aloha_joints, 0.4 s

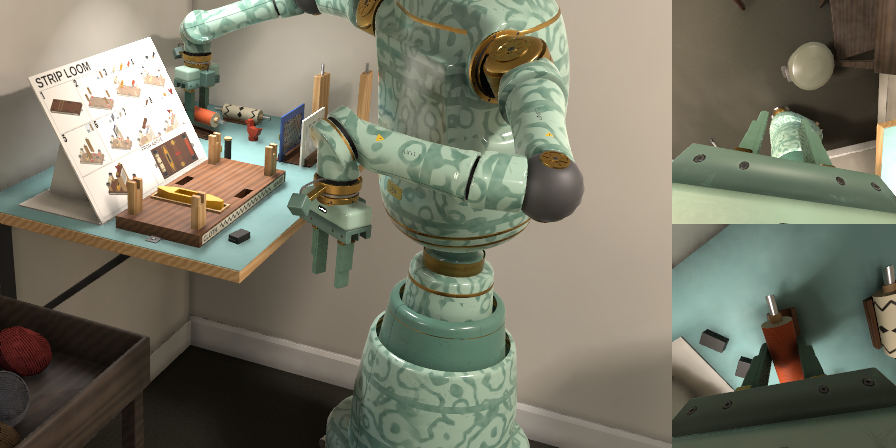R joints 34 88 -48 68 120 -80 -120, 347 -682 53, 0 0 -100, -86 -51 0, 35. L joints 66 66 -60 117 117 -116 100, 431 325 125, 0 0 -100, 25 -97 0, 43. Torso joints 287. Base. Camera 956 1425 741, -40 -82 -40, -91 40 7
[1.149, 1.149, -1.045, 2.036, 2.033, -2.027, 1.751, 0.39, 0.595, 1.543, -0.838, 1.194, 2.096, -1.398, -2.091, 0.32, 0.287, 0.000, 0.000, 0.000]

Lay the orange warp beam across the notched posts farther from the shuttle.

[1.148, 1.149, -1.044, 2.037, 2.033, -2.025, 1.749, 0.39, 0.565, 1.735, -0.851, 1.641, 2.075, -1.315, -1.868, 0.23, 0.287, 0.000, 0.000, 0.000]
